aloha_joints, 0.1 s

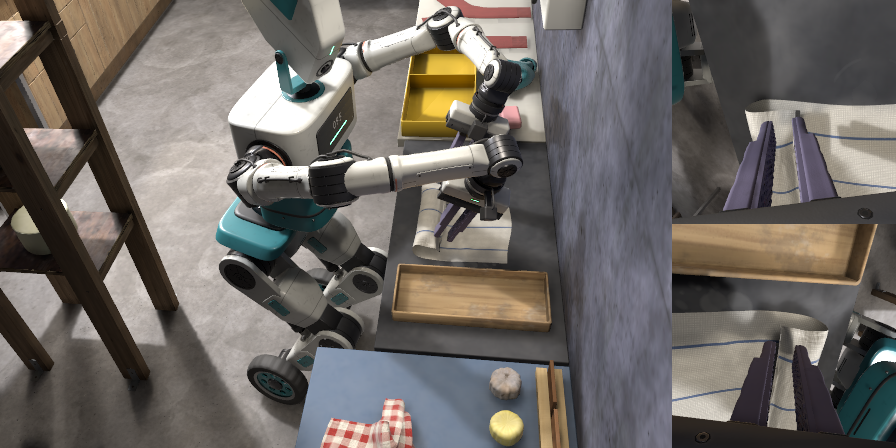R joints 121 22 -121 60 -41 109 111, 469 -190 942, -40 6 -91, -90 -21 38, 18. L joints 114 13 -99 70 138 -95 -17, 425 -6 943, -34 -24 -91, 89 21 -39, 18. Torso joints 196. Base. Camera 735 -1138 1915, -35 64 -69, 91 40 -10
[1.991, 0.227, -1.725, 1.215, 2.406, -1.650, -0.294, 0.14, 2.119, 0.387, -2.105, 1.051, -0.715, 1.905, 1.944, 0.14, 0.196, 0.000, 0.000, 0.000]

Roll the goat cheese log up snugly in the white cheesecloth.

[1.992, 0.226, -1.725, 1.216, 2.406, -1.650, -0.292, 0.14, 2.121, 0.388, -2.105, 1.053, -0.715, 1.904, 1.946, 0.15, 0.196, 0.000, 0.000, 0.000]
